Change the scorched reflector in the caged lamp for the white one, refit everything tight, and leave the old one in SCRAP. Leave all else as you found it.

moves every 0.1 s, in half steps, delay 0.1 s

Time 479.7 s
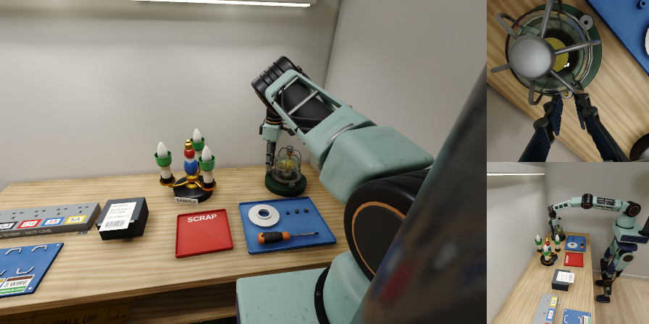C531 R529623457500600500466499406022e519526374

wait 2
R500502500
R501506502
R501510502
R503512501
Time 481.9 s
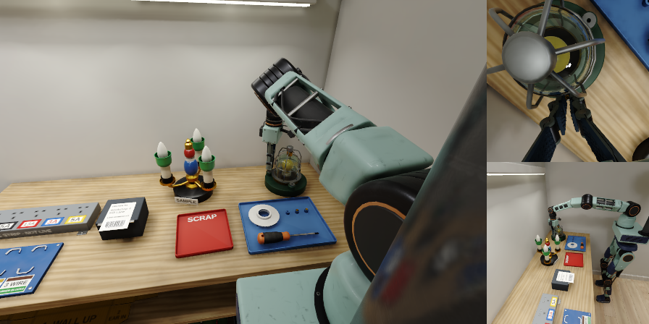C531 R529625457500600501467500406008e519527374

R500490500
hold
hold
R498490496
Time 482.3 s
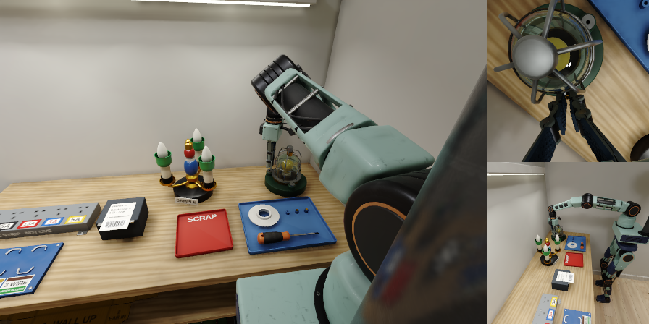C531 R529623457500600501467501406008e519525374

R494482492e485486496
R483486473e462470484
R473498451
R468506429
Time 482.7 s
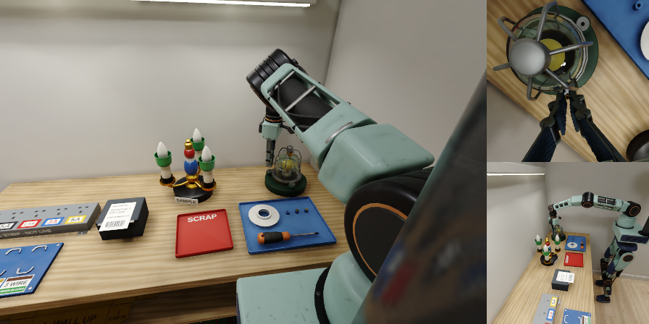C531 R527620454500600501467500406008e515521372

R473510411497500499500
R499514402
R530514403
R553516408
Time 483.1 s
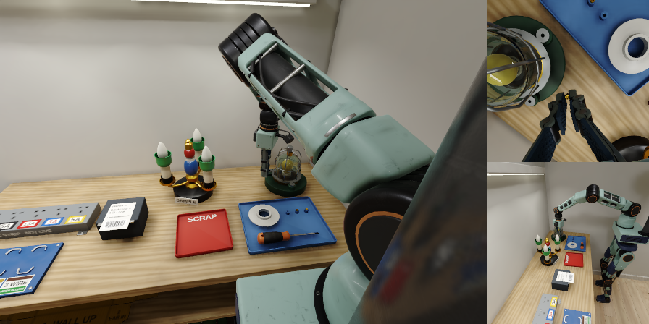C531 R523622436500600501467501406008e503507363

R562516410e508458483
R564514414
R563514416
R555514427
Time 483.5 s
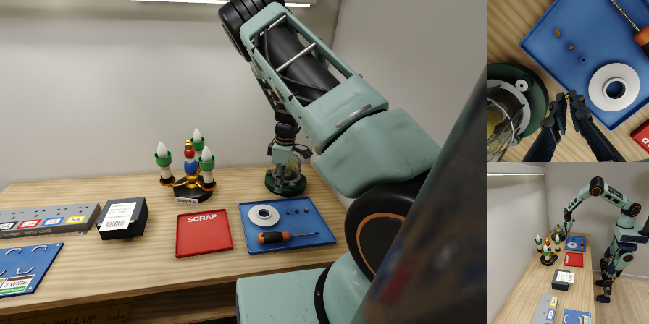C531 R538626415500600501467500406008e506495358

R542514443
R525518464
R511518486
R503514497
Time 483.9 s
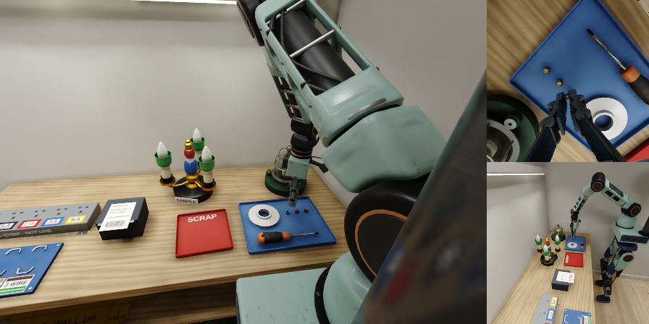C531 R546629404500600500466500406008e511493359

hold
R500502500
hold
hold
hold
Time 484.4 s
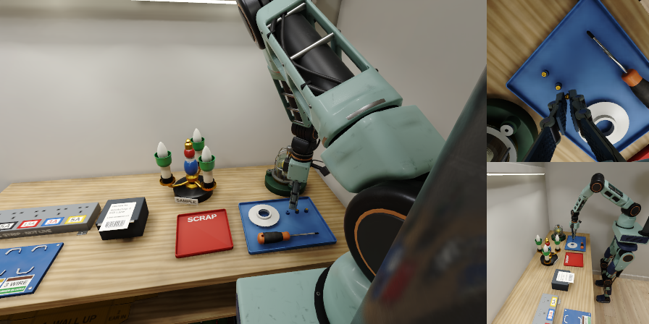C531 R546631404500600500467500406008e511493360

R498502501
R494504501
R490504502
R490504502
R490506502
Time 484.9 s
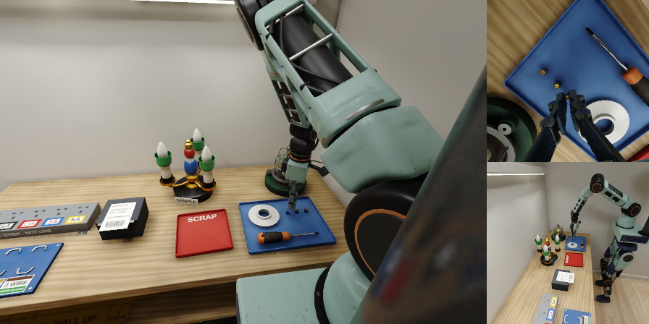C531 R544631404500600500466500406008e510494360

R490506502
R490506502
R492506501
R494506501
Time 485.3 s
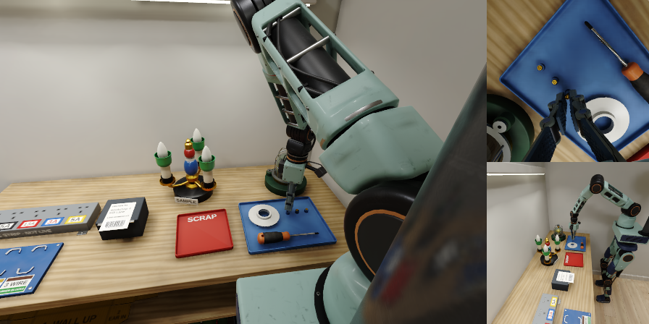C531 R542633404500600500467500406008e509495360

R497506499
R500506500
R502508499
R502508499
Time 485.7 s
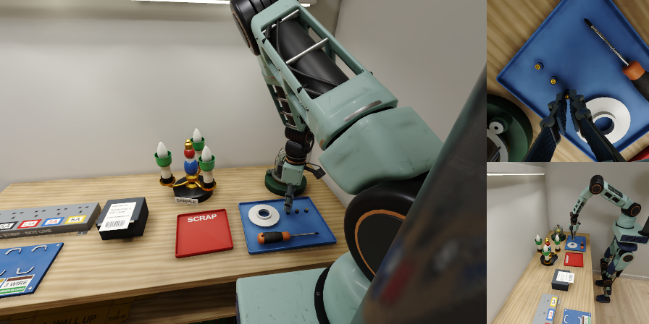C531 R542634404500600500467500406008e509496360

R500510500
R498508501
R498508501
R500508500
